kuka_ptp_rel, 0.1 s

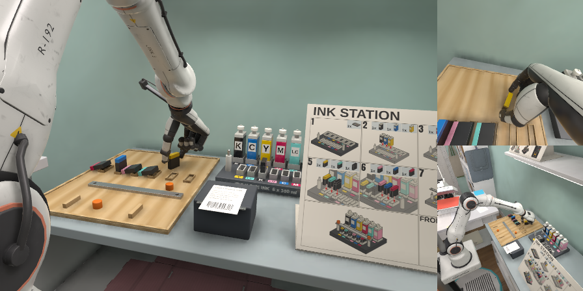R joints -3 28 97 4 23 13, 753 98 51, 0 32 -95, 96 -28 -9, 38, tips 22 25 177, 21 107 178, 9 62 105, -14 57 94, -30 55 84. Torso joints 472. Base. Camera -72 -251 347, 93 23 -28, 24 -97 2

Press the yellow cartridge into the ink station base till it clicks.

PTP_REL {A1 -1.50, A2 -0.04, A3 -0.61, A4 -9.49, A5 1.82, A6 7.92}
GRIP(37.5)
